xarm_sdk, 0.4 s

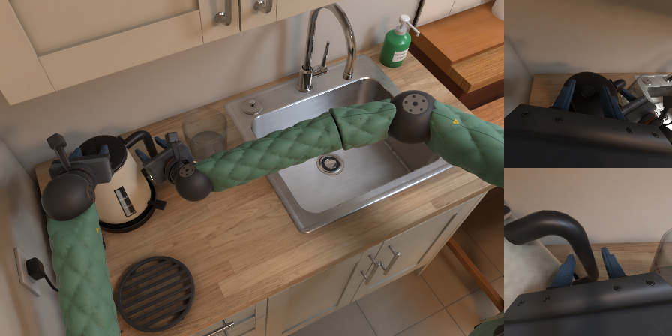R 895 513 1030, 92 27 -30, 28 -96 0, 49. L 838 640 1152, 83 -25 -49, -29 -96 0, 47. Camera 154 572 1930, 52 -24 -82, -44 -90 -1
right.set_servo_cartesian([894.8, 513.0, 1029.7, 179.4, -72.7, 17.1])
right.set_gripper_position(380)
left.set_servo_cartesian([838.0, 640.1, 1152.2, -180.0, -60.8, -17.0])
left.set_gripper_position(362)

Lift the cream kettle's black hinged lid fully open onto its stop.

right.set_servo_cartesian([894.2, 514.2, 1029.8, 179.4, -72.7, 17.1])
right.set_gripper_position(71)
left.set_servo_cartesian([837.3, 640.1, 1152.3, -179.9, -60.8, -17.0])
left.set_gripper_position(53)
